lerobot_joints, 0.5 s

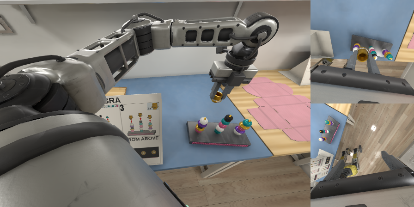R joints -9 137 38 86 -41 110 -154, 346 -313 523, 0 0 -100, 0 -100 0, 110. L joints 91 27 -84 88 -89 97 102, 476 97 230, -1 1 -100, 64 -77 -1, 29. Torso joints 464. Base. Head 44 48. Camera 97 55 516, 48 47 -74, 70 -72 0
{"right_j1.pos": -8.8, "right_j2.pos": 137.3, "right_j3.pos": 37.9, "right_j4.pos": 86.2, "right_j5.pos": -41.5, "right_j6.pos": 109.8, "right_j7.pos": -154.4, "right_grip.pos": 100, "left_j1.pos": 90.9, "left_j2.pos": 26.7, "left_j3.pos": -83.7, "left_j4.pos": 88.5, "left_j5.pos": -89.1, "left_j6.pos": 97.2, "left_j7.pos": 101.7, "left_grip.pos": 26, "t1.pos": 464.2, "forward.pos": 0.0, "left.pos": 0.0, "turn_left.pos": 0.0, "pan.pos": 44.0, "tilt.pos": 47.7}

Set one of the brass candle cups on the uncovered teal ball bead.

{"right_j1.pos": -8.8, "right_j2.pos": 137.3, "right_j3.pos": 37.9, "right_j4.pos": 86.2, "right_j5.pos": -41.4, "right_j6.pos": 109.8, "right_j7.pos": -154.4, "right_grip.pos": 100, "left_j1.pos": 91.4, "left_j2.pos": 1.2, "left_j3.pos": -85.1, "left_j4.pos": 59.9, "left_j5.pos": -91.2, "left_j6.pos": 95.2, "left_j7.pos": 98.5, "left_grip.pos": 16, "t1.pos": 464.2, "forward.pos": -0.1, "left.pos": 0.0, "turn_left.pos": 0.0, "pan.pos": 44.0, "tilt.pos": 47.7}
